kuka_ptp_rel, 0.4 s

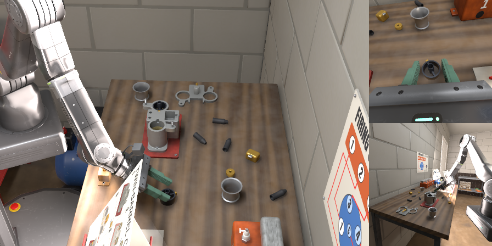R joints 69 48 94 100 33 49, 380 -465 45, 72 -35 -60, -44 -90 0, 46. Torso joints 482. Base. Camera 116 -1260 1028, 28 69 -67, 93 -37 0

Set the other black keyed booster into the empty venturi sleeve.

PTP_REL {A1 -0.13, A2 0.49, A3 -0.36, A4 0.24, A5 -0.04, A6 -0.21}
GRIP(5.7)
